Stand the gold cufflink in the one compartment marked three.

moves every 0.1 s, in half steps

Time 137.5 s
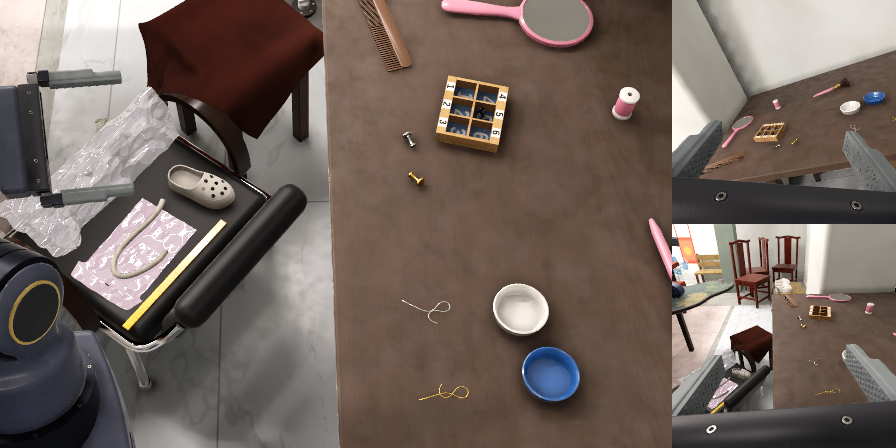C560 R513720312501520598600492501110e462650239 L449710398597511522515544411110e384655324

L500500500500500500497
L506502502505500503500
L516506505515502510489
R497498501 L530512512530506520500
L544520517543510530484
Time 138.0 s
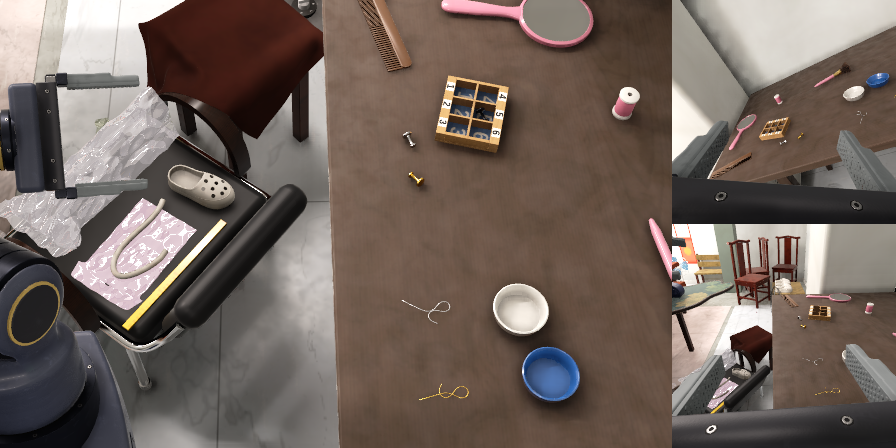C560 R513720312501520598600492500110e462650239 L453711399596516522510554417099e383655326

L555526521551512535500
L560530522553514536492
L560532522553518536500
L559532524553520536492
L560534525554524538500
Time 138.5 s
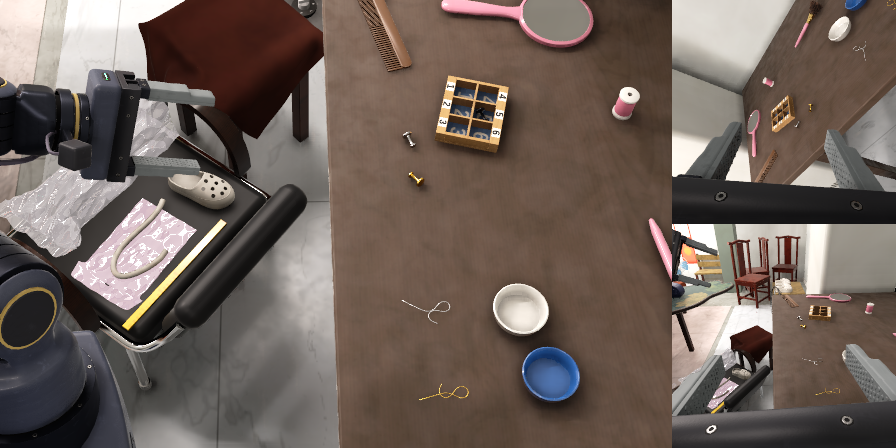C560 R513720312501520598600492500110e462650238 L470720405590539520473585456075e381651340

L559536524553526536492
L559536524551528535500
L559536524547530535492
L559538524547534535500
L556538524547536535493
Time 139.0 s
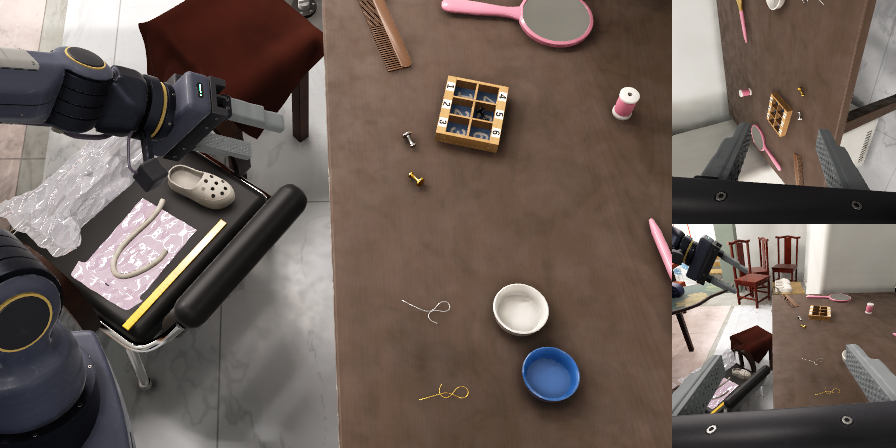C560 R513720312501520598600492500110e462650238 L484729411581557518442582501059e390646363

L554538523545538534500
L554538523542540534492
L548536522537538531500
L542530520530534527500
L534528517527532525492
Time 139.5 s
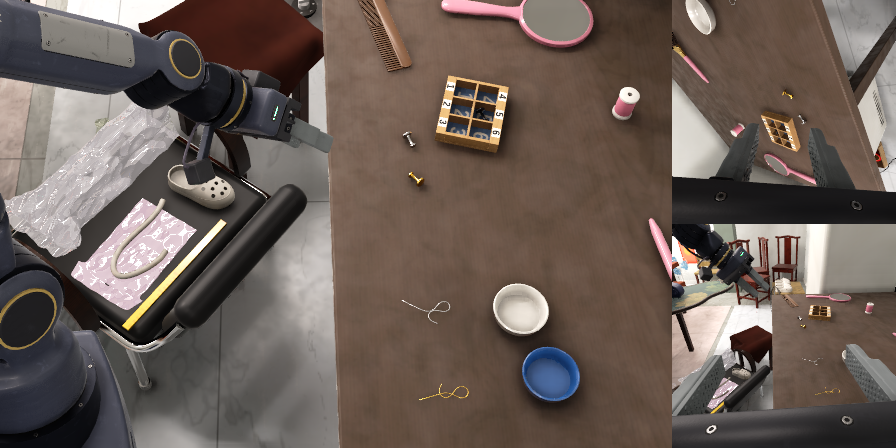C560 R513720312501520598600492500110e462650238 L499740417566574515431551552037e408645379

L532528516525534524500
L535528516525536524500
L539530518527540525494
L540532519528546527500
L539536521526550529500
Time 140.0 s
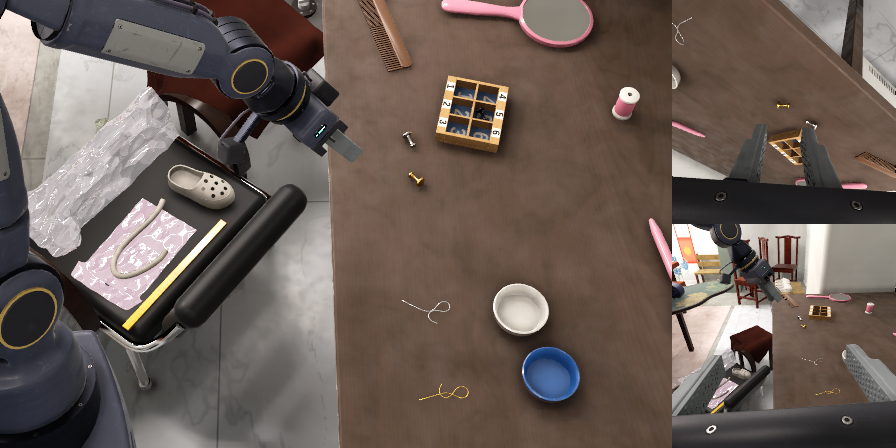C560 R513720312501520598600492500110e462650238 L510749422552585511449520584030e420649393

L539538521525552531500
L539536521524554530500
L537536519522556529500
L536536518518556528500
L534536517516558527500
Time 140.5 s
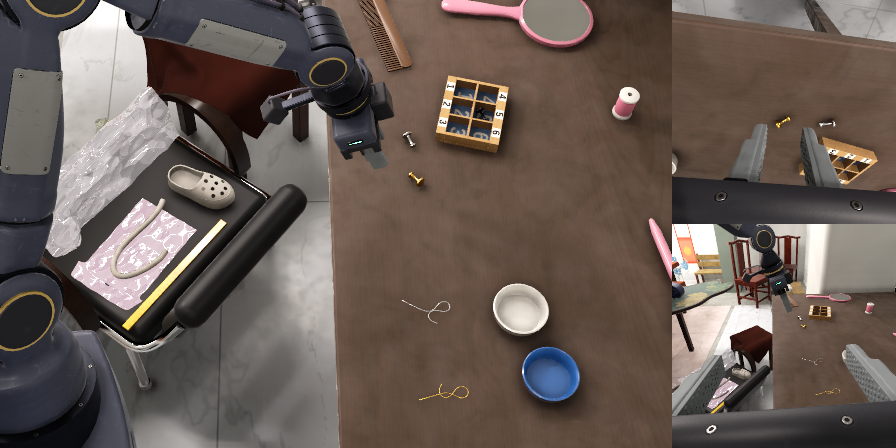C560 R513720312501520598600492500110e462650238 L520759427532595507495495600030e437659405

L531532515514560526500
L529532514511560526500e554556538
L527532513509562527500
L525534514507562526500
L521530509504560524500
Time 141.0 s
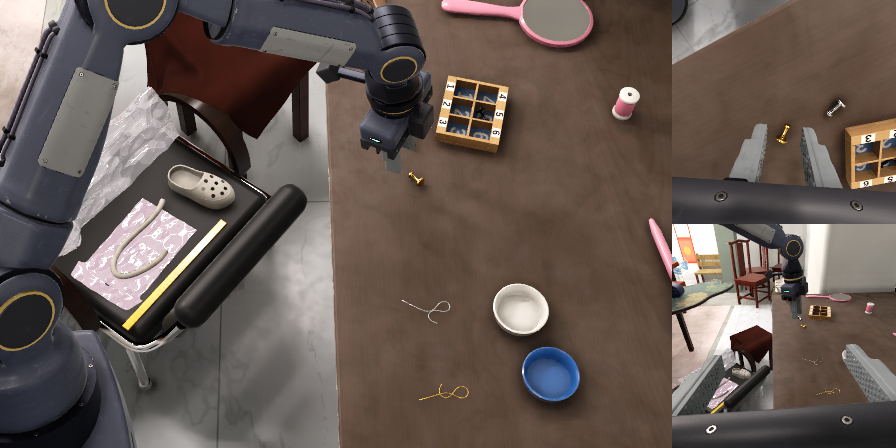C560 R513720312501520598600492500110e462650238 L527767431513599503546492588030e451673414

L516524505501552520500
L511518505499542516500
L505512503498528511500
L503506499498516506500
hold
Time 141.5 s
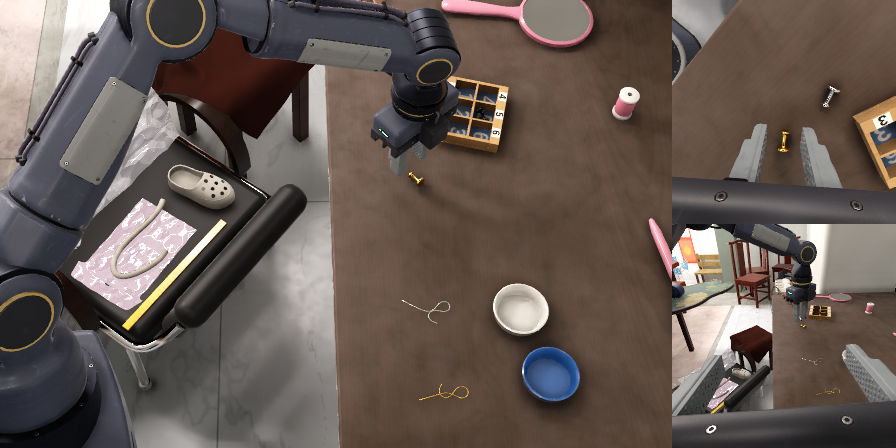C560 R513720312501520598600492500110e462650238 L530772432500600499574501568030e459683416

L500498500500502500500
hold
L498500499
hold
hold
L498496496
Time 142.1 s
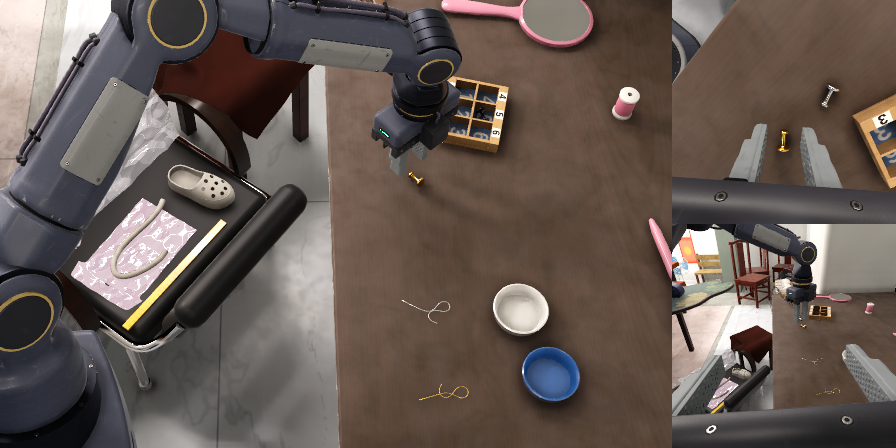C560 R513720312501520598600492500110e462650238 L530772432500600499574501567030e460683416

L496496495
hold
hold
L499504502
L501510503
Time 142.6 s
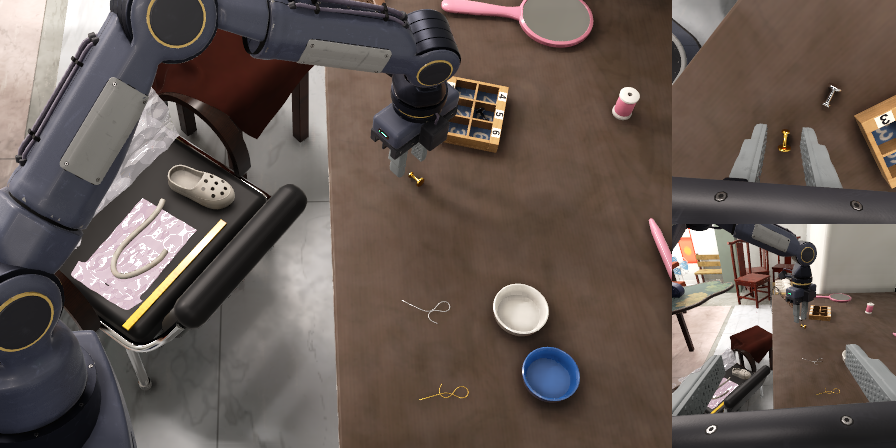C560 R513720312501520598600492500110e462650238 L530773432500600499574501568030e460683416

L502516501
L500518500
L500518500
L498516499
L498512499
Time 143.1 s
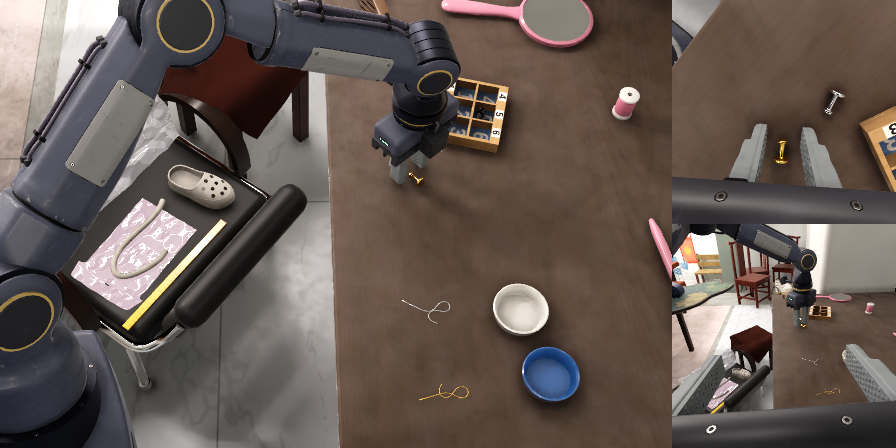C560 R513720312501520598600492500110e462650238 L531778433500600499574501568030e461686417

L498506499503498499500
hold
L498498499500500500500
hold
L498498499500500500477
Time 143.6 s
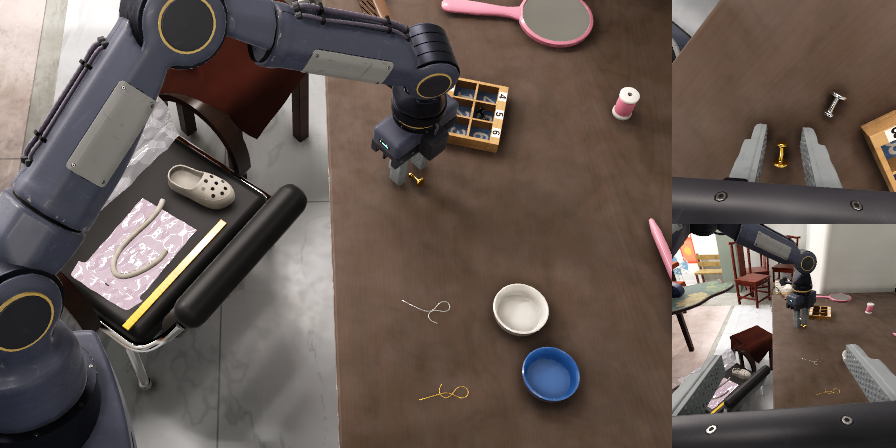C560 R513720312501520598600492500110e462650238 L531778433500600500573500568030e461686417

hold
hold
hold
hold
hold
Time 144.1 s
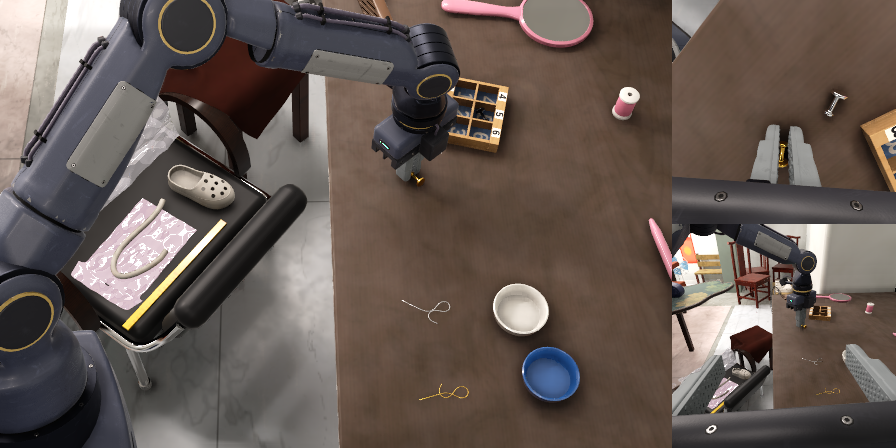C560 R513720312501520598600492500110e462650238 L531778433500600500573500568008e461686416

L498498499500500500497
hold
hold
hold
L500480500510506499500
L502462504520514499500
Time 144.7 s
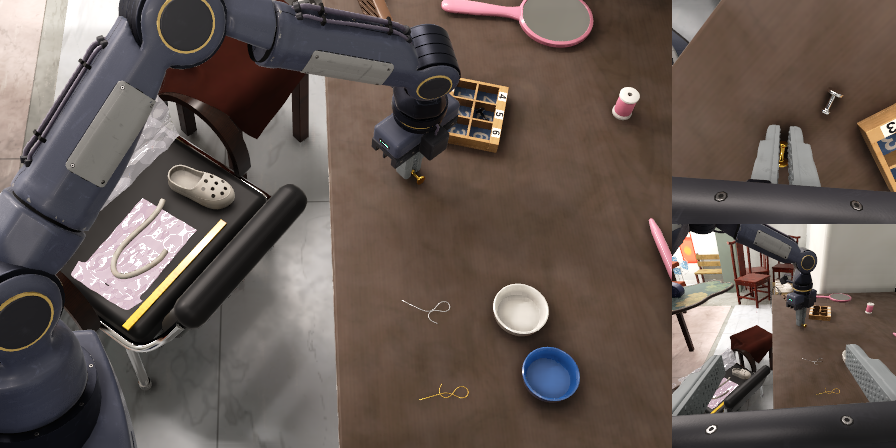C560 R513720312501520598600492500110e462650238 L531777433500600502574499567007e461685416

L510440511536524500500
L516430520547530502500
L523430527554534504500
L526442533557532508500
L533456538557532511500e531496463
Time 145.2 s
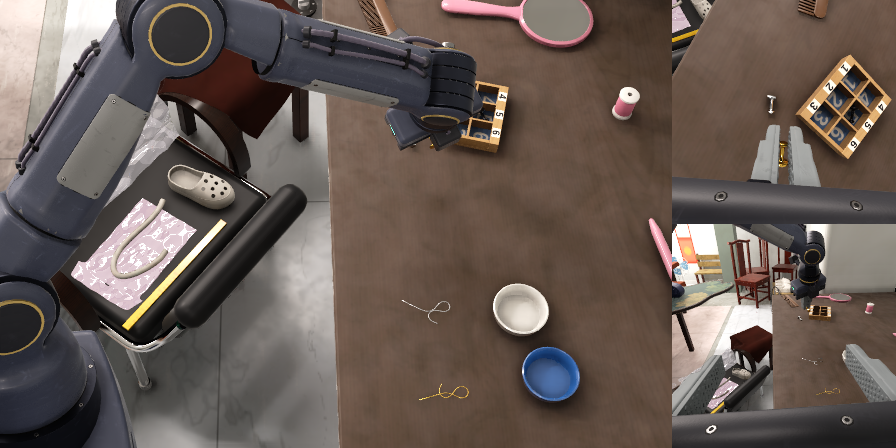C560 R513720312501520598600492500110e462650238 L537760440503588547590477536007e463674405

L535466542558532514500
L535482542557528518500
L534494539558526521500
L532510535559524524500
L527518532557520523500
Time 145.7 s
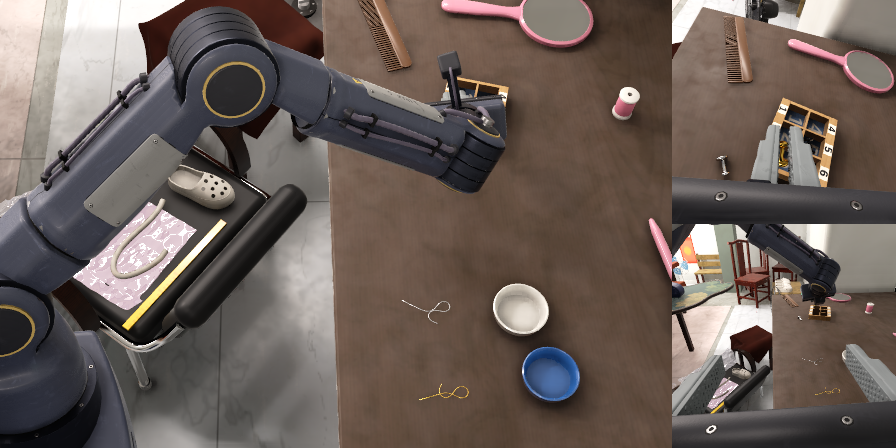C560 R513720312501520598600492500110e461650238 L545758450506559581599484505007e476680396

L521526523551516521500
L514528516545512519500
L506522509529508514500
L502516504518504509500
L499506502509502504500
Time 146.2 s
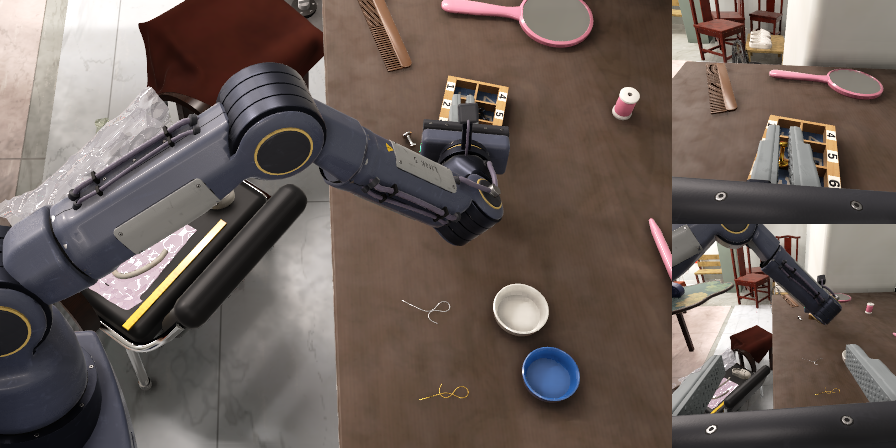C560 R513720312501520598600492500110e461650238 L549764454508530595600500492007e487693389

hold
hold
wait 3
L497498501
L498498503
hold
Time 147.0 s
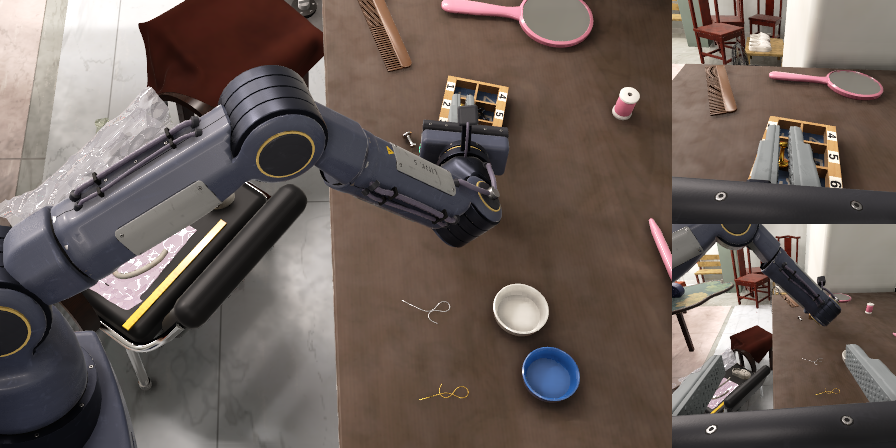C560 R513720312501520598600492500110e461650238 L549764454508529595600500492007e488693389

hold
hold
L498506496
L497512493
L498518496e506518506
L498520499
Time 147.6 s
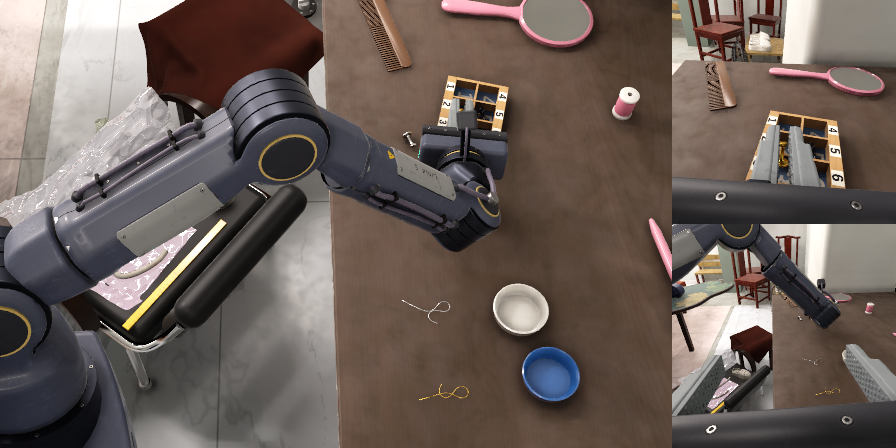C560 R513720312501520598600492500110e461650238 L549767453508529595600500492007e488695389

L498520499
L499516497500500500500
L498510499
hold
L498502499
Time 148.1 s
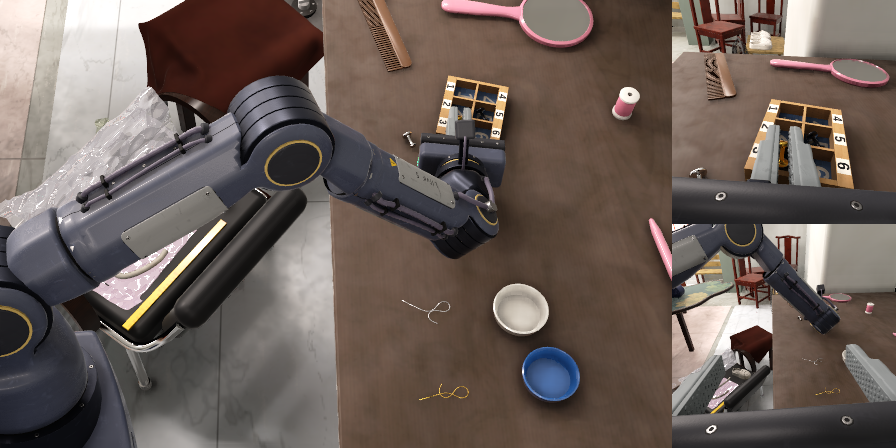C560 R513720312501520598600492500110e461650238 L549771454508529595600500492007e489698390

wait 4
L498498499
hold
hold
L499498497500500500516
hold
L498498499
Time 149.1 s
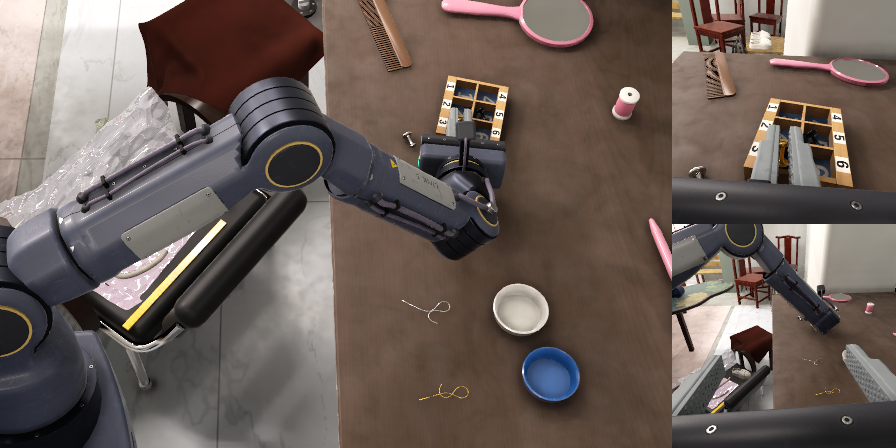C560 R513720312501520598600492500110e461650238 L549771453508529595600500492007e490698389

hold
hold
hold
L498492499496500500504
L498480499491500499500
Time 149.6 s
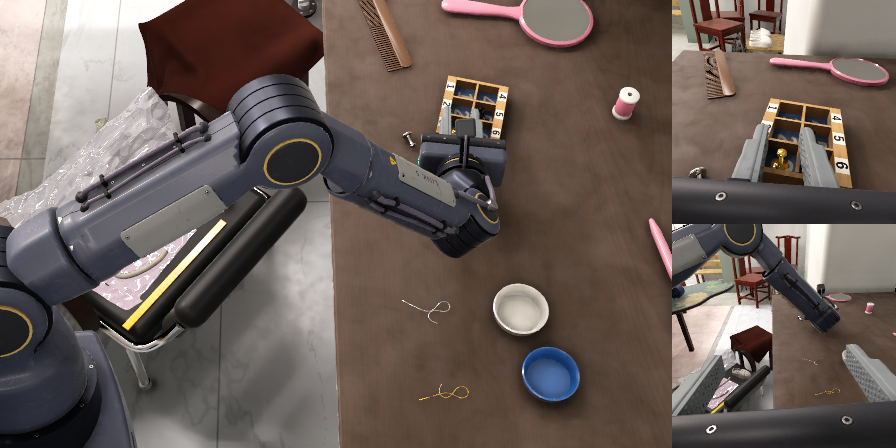C560 R513720312501520598600492500110e461650238 L549770453508531595600500492027e489698390

L498462496483500501511
L496444488472500503500
L495430478465500503511
L496424466462500504500
L494428453460500503500
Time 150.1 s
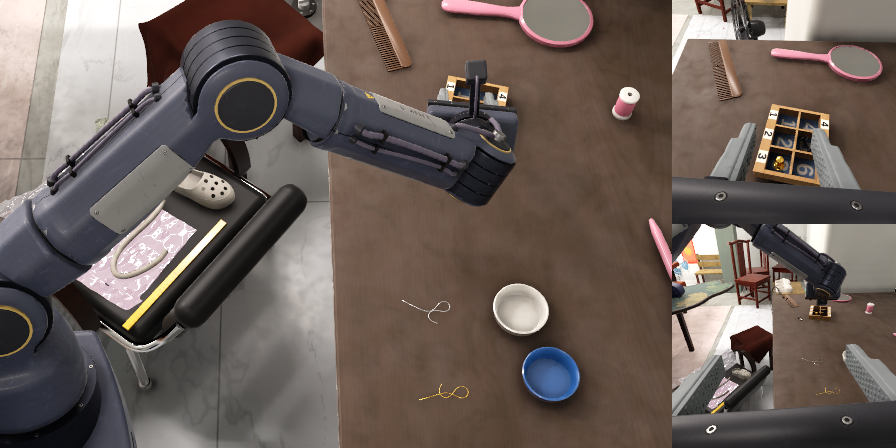C560 R513720312501520598600492501110e461650238 L548755448507556582600500492049e479682393

L495434442462498504500
L494446443467498503500
L495462452476500501500
L495478471487500501500
L497490486494500501500
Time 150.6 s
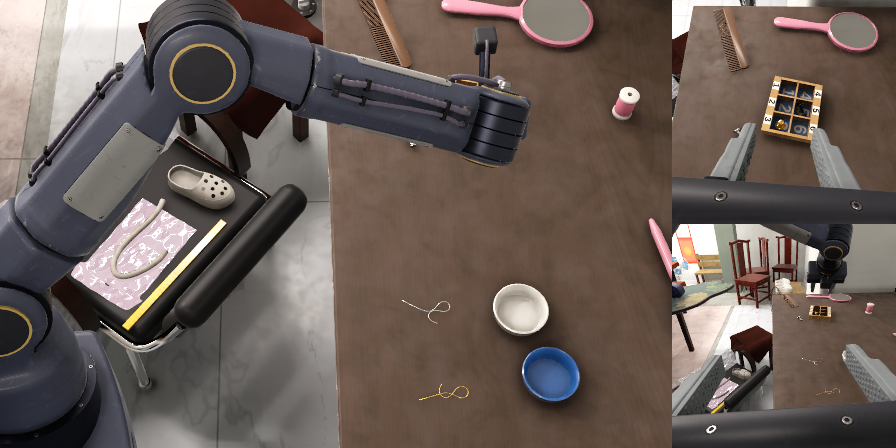C560 R513720312501520598600492501110e462650238 L548744436506573568600500492049e471673394

hold
hold
hold
hold
hold
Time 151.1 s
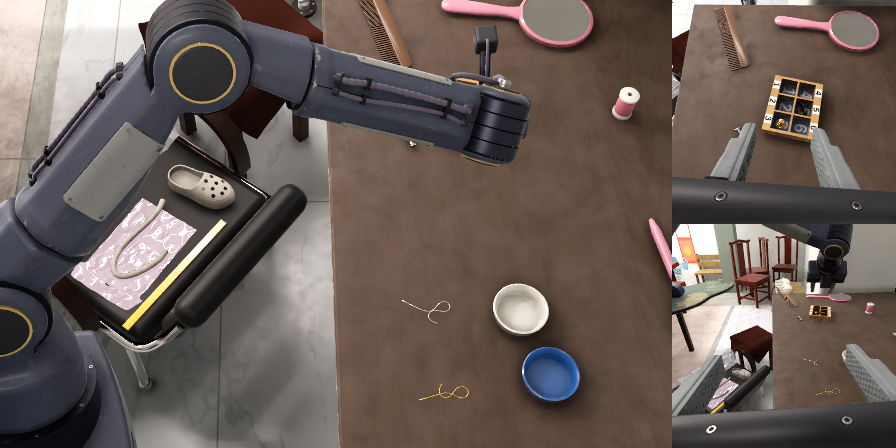C560 R513720312501520598600492501110e461650238 L548744436505573568600500492049e471673394

hold
hold
hold
hold
hold
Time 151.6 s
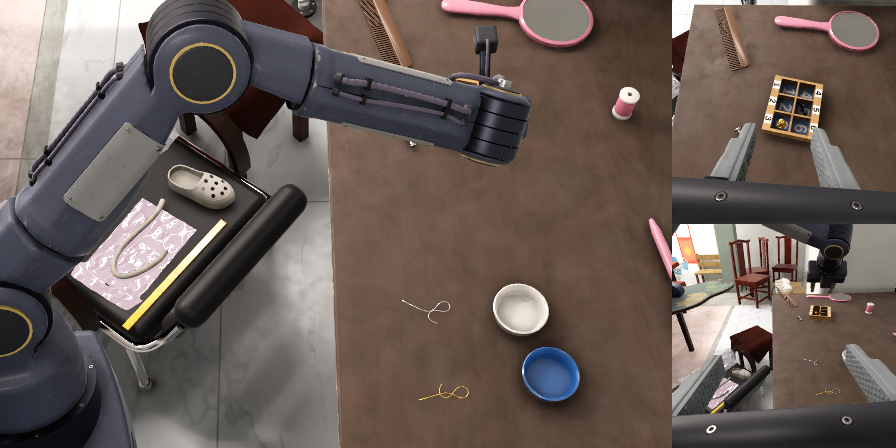C560 R513720312501520598600492501110e461650238 L548744436505573568600500492049e471673394

done
